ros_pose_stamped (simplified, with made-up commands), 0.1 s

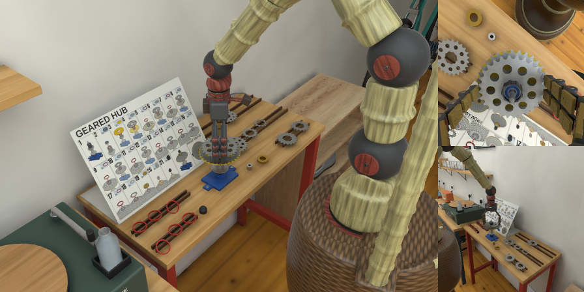R 480 -132 135, -1 -1 -100, -40 92 0, 114. Base. Camera 55 821 919, 33 -73 -60, -91 -41 -1
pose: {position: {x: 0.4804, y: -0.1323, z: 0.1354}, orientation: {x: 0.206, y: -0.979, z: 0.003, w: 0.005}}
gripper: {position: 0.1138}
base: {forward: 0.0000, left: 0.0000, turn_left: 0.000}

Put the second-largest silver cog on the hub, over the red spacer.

pose: {position: {x: 0.4807, y: -0.1327, z: 0.1258}, orientation: {x: 0.206, y: -0.979, z: -0.002, w: 0.002}}
gripper: {position: 0.1019}
base: {forward: 0.0001, left: 0.0000, turn_left: 0.000}
